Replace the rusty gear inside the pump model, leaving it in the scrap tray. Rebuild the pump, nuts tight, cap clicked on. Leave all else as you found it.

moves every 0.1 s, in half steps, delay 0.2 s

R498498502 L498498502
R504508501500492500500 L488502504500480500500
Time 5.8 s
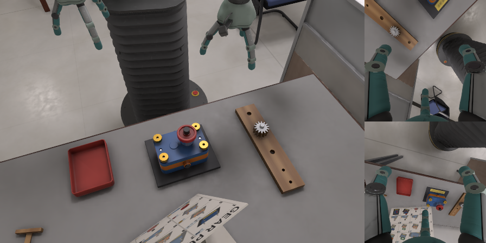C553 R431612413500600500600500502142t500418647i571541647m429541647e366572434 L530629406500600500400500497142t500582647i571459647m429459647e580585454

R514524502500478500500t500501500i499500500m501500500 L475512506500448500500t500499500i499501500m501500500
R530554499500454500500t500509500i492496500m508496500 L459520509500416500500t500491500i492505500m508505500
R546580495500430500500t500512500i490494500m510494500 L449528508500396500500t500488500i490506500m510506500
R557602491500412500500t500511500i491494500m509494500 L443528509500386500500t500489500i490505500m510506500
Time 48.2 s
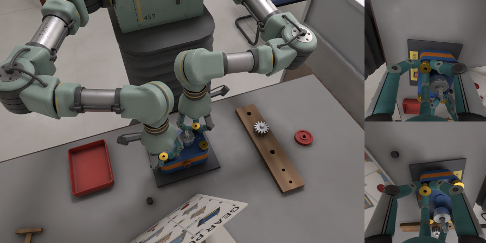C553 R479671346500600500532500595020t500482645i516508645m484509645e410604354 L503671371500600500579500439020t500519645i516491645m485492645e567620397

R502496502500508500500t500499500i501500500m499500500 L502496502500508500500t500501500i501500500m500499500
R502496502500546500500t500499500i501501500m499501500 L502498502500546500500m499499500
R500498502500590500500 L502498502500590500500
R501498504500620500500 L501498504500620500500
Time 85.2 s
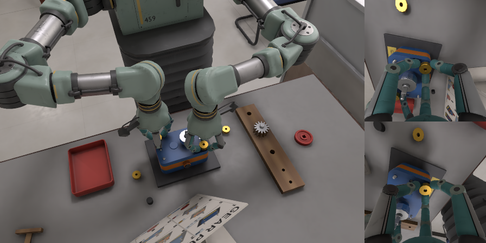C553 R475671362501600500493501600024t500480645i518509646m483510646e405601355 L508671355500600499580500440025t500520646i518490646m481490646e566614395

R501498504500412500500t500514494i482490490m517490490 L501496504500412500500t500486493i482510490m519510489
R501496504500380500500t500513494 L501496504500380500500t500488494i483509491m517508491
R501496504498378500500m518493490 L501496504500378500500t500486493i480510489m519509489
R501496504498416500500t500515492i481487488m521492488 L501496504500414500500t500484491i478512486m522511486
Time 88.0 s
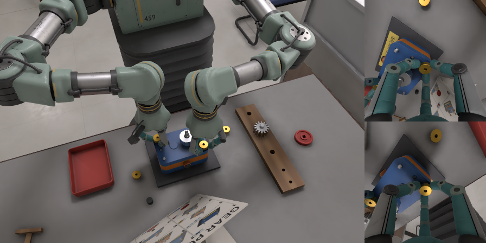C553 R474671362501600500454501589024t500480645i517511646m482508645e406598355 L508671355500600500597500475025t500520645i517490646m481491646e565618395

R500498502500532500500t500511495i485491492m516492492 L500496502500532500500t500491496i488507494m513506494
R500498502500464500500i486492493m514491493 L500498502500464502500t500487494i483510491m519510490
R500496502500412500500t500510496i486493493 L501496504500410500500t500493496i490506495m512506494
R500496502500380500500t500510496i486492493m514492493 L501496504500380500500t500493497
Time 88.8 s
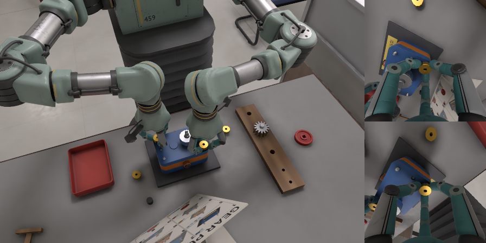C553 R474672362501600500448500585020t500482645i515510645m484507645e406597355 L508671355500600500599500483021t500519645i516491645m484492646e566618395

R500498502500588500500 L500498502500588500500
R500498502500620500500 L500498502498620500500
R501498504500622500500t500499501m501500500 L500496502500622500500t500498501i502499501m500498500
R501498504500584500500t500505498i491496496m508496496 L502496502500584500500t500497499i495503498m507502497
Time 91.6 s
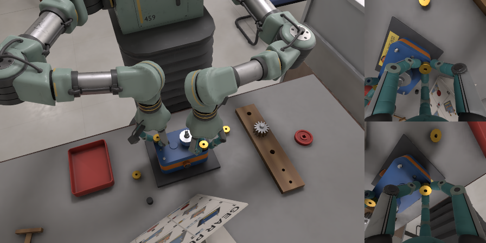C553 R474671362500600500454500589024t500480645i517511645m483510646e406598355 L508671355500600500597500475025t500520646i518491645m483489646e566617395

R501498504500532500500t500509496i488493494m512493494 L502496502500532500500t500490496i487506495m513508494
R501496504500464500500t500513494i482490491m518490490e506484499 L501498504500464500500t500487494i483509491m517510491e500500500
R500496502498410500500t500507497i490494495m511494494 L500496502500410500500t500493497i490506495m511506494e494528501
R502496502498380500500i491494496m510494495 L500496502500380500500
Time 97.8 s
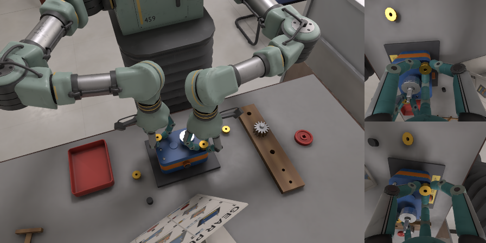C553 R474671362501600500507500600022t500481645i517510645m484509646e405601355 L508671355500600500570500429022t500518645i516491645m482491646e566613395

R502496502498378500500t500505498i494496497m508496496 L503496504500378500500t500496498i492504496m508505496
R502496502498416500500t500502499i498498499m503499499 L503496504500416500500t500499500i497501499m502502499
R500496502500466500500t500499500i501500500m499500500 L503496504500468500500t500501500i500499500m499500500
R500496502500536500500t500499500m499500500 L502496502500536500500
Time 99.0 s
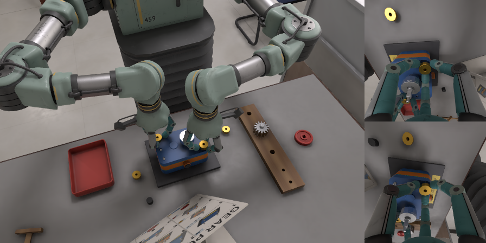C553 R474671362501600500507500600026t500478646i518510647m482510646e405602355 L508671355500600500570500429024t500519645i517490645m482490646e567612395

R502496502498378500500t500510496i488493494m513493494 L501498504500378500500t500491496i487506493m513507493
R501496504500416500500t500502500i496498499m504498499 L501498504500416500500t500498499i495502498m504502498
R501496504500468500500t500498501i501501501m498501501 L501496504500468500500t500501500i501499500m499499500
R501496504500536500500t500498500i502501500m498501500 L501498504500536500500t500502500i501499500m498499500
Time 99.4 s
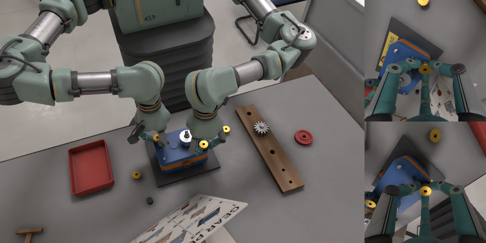C553 R474671362501600500441501581021t500481645i516509645m484509645e406597355 L508671355500600500600500491020t500518645i516492645m484491646e566618395

R500496502500588500500 L500498502500588500500
R500498502500620500500 L502498502498620500500
R500498502500622500500t500502501i501501501m502500501 L502496502498622500500t500498501i502498501m499499501
R501498504500584500500t500503499i495498498m506497498e502518500 L503496504500584500500t500497499i495502498m505503498
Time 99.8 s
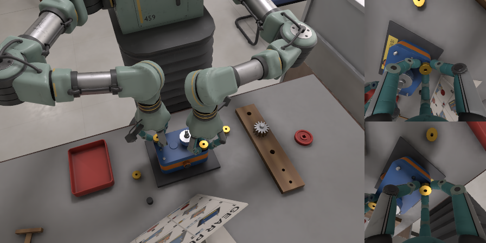C553 R474671362501600500463500593026t500479646i519510646m482510646e406598355 L508672355500600500594500466025t500520645i518490646m481490646e566617395

R500498502500532500500t500508497i488493495m512493494 L500496502500532500500t500492496i488506494m513507494
R500498502500464500500t500511495i485492493m514492492 L498498502500462500500t500488494i482510491m519510490
R501498504500412500500t500508496i490494495m510494494 L500498502500410500500t500493497i490506495m512506494e494534501
R501496504498380500500m510495495 L501496504500380500500
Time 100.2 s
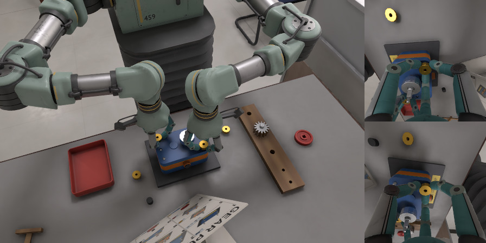C553 R474671362501600500507500600021t500481646i517509645m485509645e405601355 L508671355500600500570500429021t500518645i516491645m482491646e566612395

R500496502498378500500t500505498i494495497m508497497 L501496504500380500500t500495498i492503497m508504497
R500496502500416500500t500502499i498498499m503499499 L501496504500416500500t500498499i497501499m503502499
R500496502500468500500t500499500i501500500m500501500 L500496502498468500500t500501500i500499500m499500500
R500496502500536500500i501501500m499501500 L500498502498536500500i500499500
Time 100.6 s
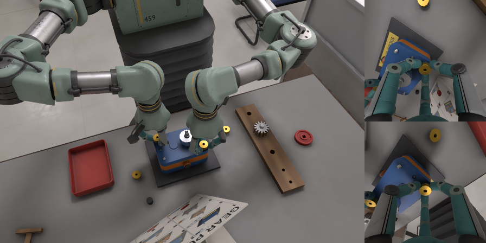C553 R474671362501600500441501581021t500481645i516510645m484508645e406597355 L508671355500600500600500491021t500518645i517492645m483490646e566618395

R500496502500588500500 L500498502500590500500
R500498502500620500500 L500498502500620500500
R500498502500622500500t500502501i503501501m502500501 L502496502500620500500t500499501i502498501m499499500
R502498502500584500500t500501500i498498500m503499499 L502496502500582500500t500499500i497501499m504501499
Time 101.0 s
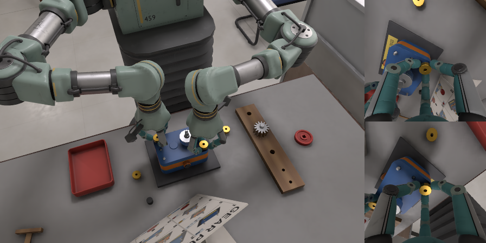C553 R474671362501600500463500593025t500479645i518511645m483509646e406597355 L508671355500600500594500466024t500520645i517490645m481490646e566617395

R500498502500532500500t500507497i491494496m511494495 L500496502500532500500t500493497i490505495m511506495
R501498504500464500500t500511495i485491493m515491492e504482499 L499498504500464500500t500488494i483510491m518510491
R501498504500412500500t500507497i489494495m510494495 L501498504500412500500t500493497i490506495m512506495
R501496504498380500500t500507497i490493495m511495494 L501496504500380500500e494540503
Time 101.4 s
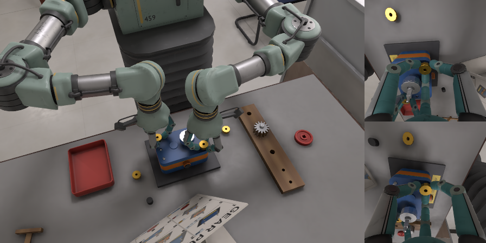C553 R475671362501600500507500600021t500481645i517510645m485509645e405602355 L508671355500600500571500429021t500518645i516491645m483491645e566612395

R500496502498378500500 L500498502500378500500t500492497i489504495m511507494
R500496502500416500500t500509496i489491494m514495493 L500498502500416500500t500491496i486505494m513509493
R500496502500460500500t500510495i487490492m515494492 L500496502500460500500t500489495i484505493m514510492
R500496502500490500500t500511495i486490492m516494492 Lt500491496i486504494m512509493
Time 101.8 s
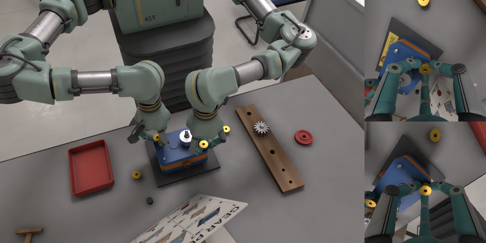C553 R475671362501600500441501581020t500481645i516510645m484507645e406596355 L508671355500600500600500492021t500518645i516493645m484490645e566618395

Lt500494497i489503495m509507495
hold
Rt500508496i489492494m512495494 Lt500495498i492502497m507505497
Rt500503499i496497498m504498498 Lt500498499i497501499m503502499
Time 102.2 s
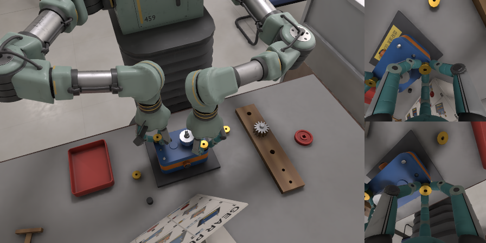C553 R475671362501600500433500575020t500482645i516510645m485508645e406595355 L508671355500600500600500501021t500518645i516492645m483491645e565619395

R500496502500508500500t500499500i501500500m499500500 L500498502498508500500t500501500i501500500m499500500
R500496502500546500500t500499500i501501500m499501500 L500498502498546500500t500501500i501499500m499499500
R500498502500590500500 L502498502500590500500
R500498502500620500500 L503498504500620498500
R500498502500620500500i499499500m501500500 L501498504500620500500t500498501i501498501m499499501
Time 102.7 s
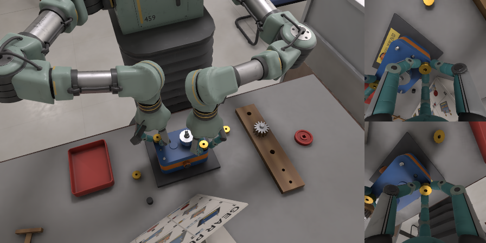C553 R475671362501600500447500585024t500480646i518511646m483509645e406596355 L508671355500600499599500484024t500520646i518491646m482490646e566618395

R500498502500584500500t500505498i492495497m508496497 L501496504500584500500t500497499i495503498m506503498
R500498502500532500500t500511496i486491493m515491493 L500496502500532500500t500492496i487507494m513507494
R501498504500464500500 L500496502500464500500t500489495i485509492m516509492
R501498504500410500500t500507497i490495495m510494495 L500496502500410500500t500493497i490505495m512507494
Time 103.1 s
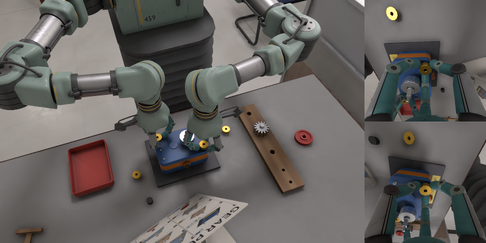C553 R475671362501600500508500600022t500481645i517510645m484509645e405601355 L508671355500600500569500428023t500519646i516491645m482490646e567612395

R501496504498380500500i490494495 L500496502500380500500e492542503
R500498502498378500500t500505497i492495496m508496496 L500496502500378500500t500495498i492502497m508506496
R500498502500416500500t500502499i497498499m503499499 L500496502498416500500t500498499i497501499m503502499
R500498502500468500500t500499500i501500500m500501500 L500496502498468500500t500501500i501500500m499500500
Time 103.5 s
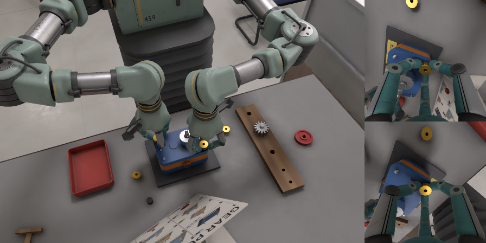C553 R475671362501600500456501590021t500482645i516510645m484508645e406598355 L508671355500600500597500474021t500518645i516493645m484490646e566615395

R500496502500536500500i501501500m499501500 L500498502500536500500t500502500i501499500m498499500
R500498502500588500500i501500500 L500498502500588500500
R500498502500620500500 L502498502500620500500
R500498502500622500500t500497501i502501501m501500501 L500496502500622500500t500498501i501497501m502502500
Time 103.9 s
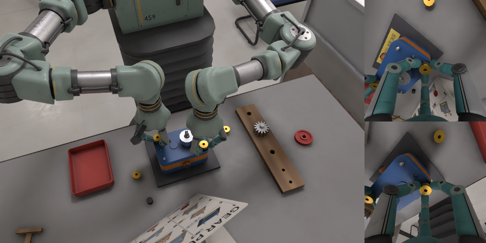C553 R475671362501600500446501584024t500480645i518511646m483509646e406596355 L508671355500600500599500485025t500520646i518492645m482489646e566618395

R501498504500584500500t500503499i495497498m505497498 L501496504500584500500t500497500i495502499m506504498
R500498502500532500500t500509497i488493494m513493494 L500496502500532500500t500492496i488506494m512508494
R500498502500464500500t500514494i482490491m518490490 L501498504500464500500t500488493i482510490m517510490
R500496502500412500500t500507497i490495495m511494494 L500498502500412500500t500493496i490506495m512505494
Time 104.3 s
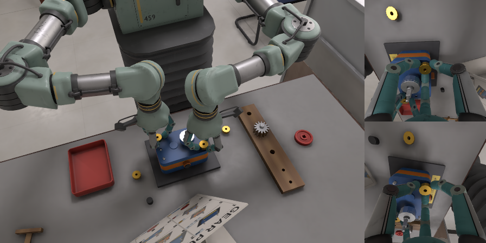C553 R475671362501600500508500600023t500480645i517510645m484509646e405601355 L508671355500600500569500428023t500519646i517491646m483491646e566612395

R500496502498380500500e512462500 L500496502498380500500i490505496m511506495
R500496502498378500500t500505498i494495497m509496496 L500496502498378500500t500496498i492503497m508505496
R500496502498416500500t500502499i498498499m503498499 L500496502500416500500t500498500i497501499m502502499
R500496502500468500500t500499500i501500500m499500500 L502496502500468500500t500501500i500499500m499500500
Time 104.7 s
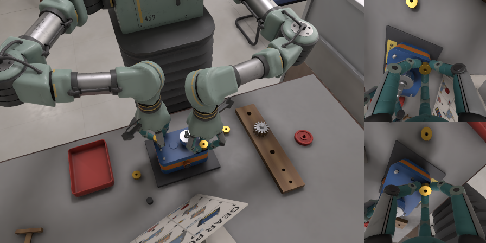C553 R474671362501600500456500590021t500482645i516510645m484509645e406598355 L508671355500600500597500474021t500518645i517492645m484490645e566615395

R500498502500536500500m499501500 L502498502500536500500m499500500
R500498502500588500500 L500498502500588500500
R500498502500620500500 L500498502500620500500i499500499
R500498502500622500500t500497501i503501501m502499500 L500496502500622500500t500502501i499500500e502476498
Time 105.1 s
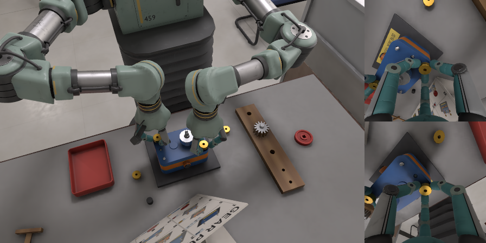C553 R474671362501600500446501584024t500480645i517511645m482510646e406595355 L508671355500600500599500484024t500519645i518491646m482490646e566617395

R501498504500584500500t500503500i495498499m506497498 L501496504500584500500t500497499i493504497m507504497
R503496504500532500500t500509497i488493495m513493494 L501498504500532500500t500492497i487508494m513507494
R502496502500464500500t500514494i483490491m517489490 L503498504500464500500t500487494i482511490m517510490
R500498502500412500500t500508496i491495495m511493494 L502498502498410500500t500493497i489507494m511506494
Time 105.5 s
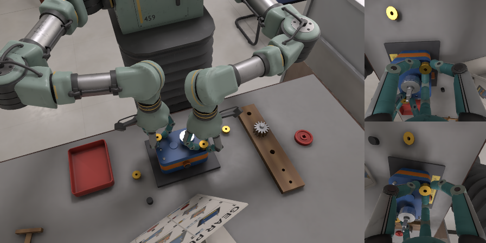C553 R474671362501600500508500600023t500480646i517510645m484510646e405601355 L508671355500600500569500428023t500519645i516490646m483491645e566613395

R500496502500380500500 L502496502498380500500i489506495m511506495
R502496502500378500500t500506498i493495497m509494496 L502496502500378500500t500495498i492504496m508505496
R502496502500416500500t500502499i498498499m503498498 L502498502500416500500t500498500i497502499m503502499
R502496502498468500500t500499500i501500500m500501500 L502498502500468500500t500501500i500500499m499500500
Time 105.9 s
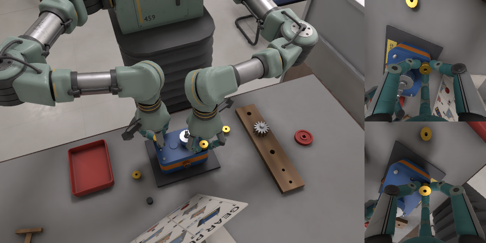C553 R474671362501600500456500590021t500481645i515510645m485509645e406598355 L508671355500600499596500474021t500518645i516491645m484490645e566616395

R502496502498536500500i501500500m499501500 L502498502500536500500i500500499
R500498502500588500500t500499500 L502498502500588500500i499500500
R500498502500620500500 L500498502500620500500
R500498502500622500500t500502501i502501501m501498501e496530499 L501496504500622500500t500499501i502499501m498499501
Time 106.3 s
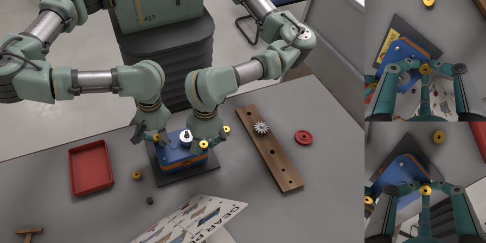C553 R475671362500600500446501584024t500480645i517511645m483511646e407596355 L508671355500600500599500484024t500520645i518490645m482490645e566618395

R501498504500584500500t500501500i498498499m503497499 L501496504500584500500t500500501i497502499m503501499
R501498504500532500500t500507497i490494495m510493495 L501496504500532500500t500494498i490506495m511505496
R501500504500464500500t500512494i483490491m517489490 L501500504500464500500t500489495i483510491m518510491e498520500
R500498502500412500500t500508496i489495495m511493494e508476501 L500498502500412500500t500489495i484510491m517509491
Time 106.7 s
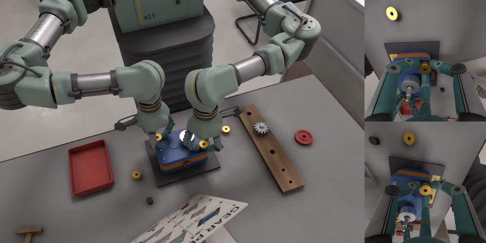C553 R475671362501600500508500600024t500480646i518510646m484510646e406601355 L508671355500600500569500428024t500519646i517490646m482490646e566611395

R500496502500380500500i491494496 L500498502500380500500t500489495i484508491m516509491
R502496502500378500500t500505498i494495497m508496496 L502498502500378500500t500492496i488506494m512507494
R502496502500416500500t500502499i498498499m503499499 L502498502500414500500t500497499i496502498m504503498
R502496502500468500500t500499500i501500500m499500500 L502498502498466500500t500501500i500499500m499500500
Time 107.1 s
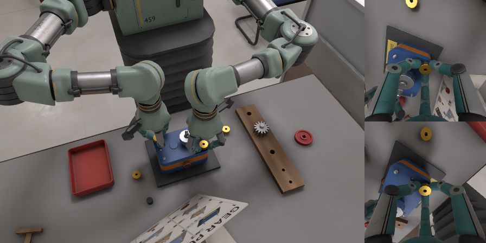C553 R474671362500600500456500590021t500481645i516510645m485509646e406598355 L508671355500600500596500473020t500518645i516492645m484490645e566616395

R500496502500536500500i501500500m499500500 L502498502498536500500t500502500i501499500m498500500
R500498502500588500500t500499500 L503498504500590500500
R500498502498620500500 L500498502500620500500
R500498502498622500500t500498501i499499501m499500500 L500496502500620500500t500499501i502499501m498499501
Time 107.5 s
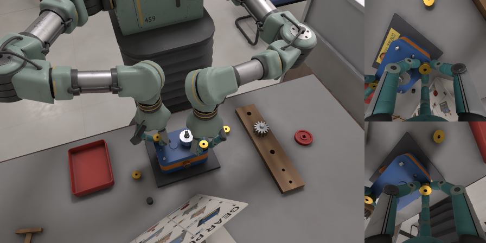C553 R474671362501600500446500584024t500480645i518510645m483510646e407595355 L508671355500600499599500484025t500519645i518490646m482490645e566618395

R501498504500584500500t500503500i496498499m505497498 L500496502500584500500t500498500i495502499m505502499
R501498504500532500500t500509497i488494495m512492494 L501496504500532500500t500492497i488506495m512506495
R502498502500464500500t500514494i483491490m518489490 L501498504500464500500t500488494i482510490m518510490
R502496502500412500500t500508496i490494494m511493494 L501498504500412500500t500494497i489506495m511506495
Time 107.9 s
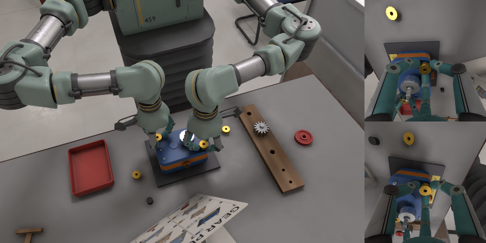C553 R474671362500600500508500600023t500480646i517509646m484510646e405601355 L508671355500600500569500428024t500519646i517490646m482490646e567612395

R502496502500380500500i491494495m511494494 L500496502500380500500e492540503
R502496502500378500500t500505498i493495497m508495496 L500496502500378500500t500496498i493504496m508505496
R502496502498416500500t500502499i497498499m503498499 L500498502498416500500t500498500i497501499m503502499
R500496502498468500500t500499500i500501500m499500500 L503498504498468500500t500501500i500499500m499500500
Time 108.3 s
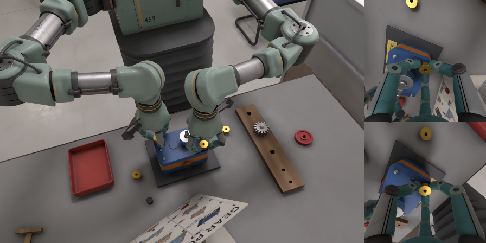C553 R474671362500600500456500590021t500481645i516510645m485509645e406598355 L508671355500600500597500474021t500518645i517491645m483490645e566615395

R500496502500536500500t500498500i501500500m499500500 L503496504500536500500i500499500m499500500
R500498502500588500500 L502498502500588500500
R500498502500620500500i500500499 L500498502500620500500
R500498502500622500500t500502501i498499501m498500501 L500498502500622500500t500499502i501499501m499499501
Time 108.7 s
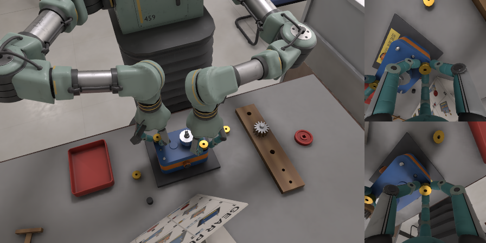C553 R474671362500600500447500585024t500480645i518511646m483511646e407595355 L508671355500600500599500484025t500519645i518490646m481490646e566618395

R501498504500584500500t500501500i497498499m503498499 L501496504500584500500t500498499i495503498m505502498
R501498504500532500500t500507497i489494495m510494495 L501496504500532500500t500492496i488507494m513507494
R503498504500462500500t500511494i483490490m517490490 L501496504500464500500t500488493i482510490m519510490
R502498502500410500500t500507497i488494494m511493494 L500496502500412500500t500493497i490506495m512506495
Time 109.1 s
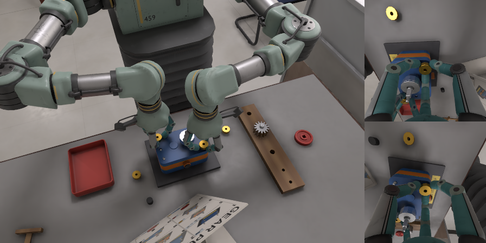C553 R474671362500600500509500600024t500480646i518510646m483510646e405601355 L508671355500600500569500428023t500519646i517490646m482490646e566612395

R502496502498380500500i490494495 L500496502500380500500m511506495
R502496502498380498500t500507497i489493495m511494495e508466501 L502496502498378500500
R502496502500416500500t500509496i487492493m513493493 L503496504498414500500t500492496i488506494m511508494
R502496502500460500500t500510495i485491492m515492492 Lt500490495i485507492m513509492
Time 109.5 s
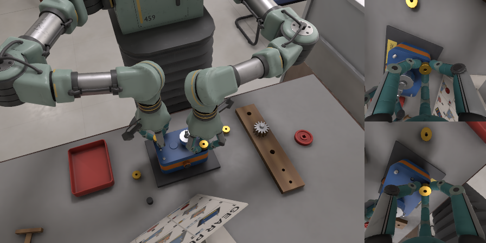C553 R474671362500600500456500590021t500481645i516510645m484509645e406598355 L508671355500600500596500474021t500518645i516492645m483490645e566615395

Rt500511495i484490491m516491491 L502496502500490500500t500492497i487505494m511508494
Lt500494497i489504495m510507495
Lt500493497i488505494m510508494
R502496502500500500500t500508497i488492494m512493494 Lt500495498i492504496m507506496
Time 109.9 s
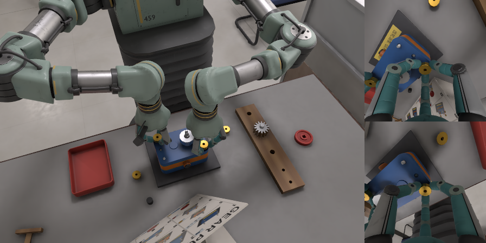C553 R474671362500600500433500575020t500482645i516509645m485509645e407595355 L508671355500600500600500501021t500518645i516491645m483490645e566618395

Rt500503499i496497498m504497498 Lt500498499i497501499m503502499
R502496502500508500500t500499500i501500500m499500500 L503496504500508500500t500501500i501500500m500499500
R502496502500546500500i501501500m499501500 L503496504500546500500t500501500i501499500m499499500
R501498504500590500500 L501498504500590500500t500501500e502482498
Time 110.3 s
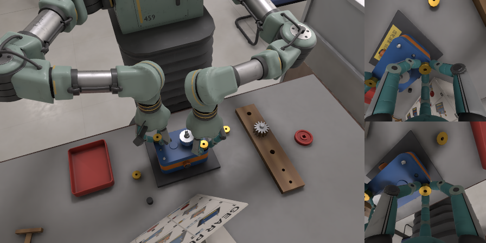C553 R474671362500600500433500575022t500481645i517510646m484510645e407595355 L508671355500600500600500501022t500519645i517491646m483490646e566618395

R501498504500620500500 L500498502500620500500
R499498504500622500500t500501502i501501501m498500501 L500498502500620500500t500499502i501499501m499499501
R498498502500584500500t500501500i497498499m502497499 L500496502500584500500t500497499i495503498m505503498
R501498504500532500500t500507497i489494495m510493495 L501496504500532500500t500492496i488507494m512507494
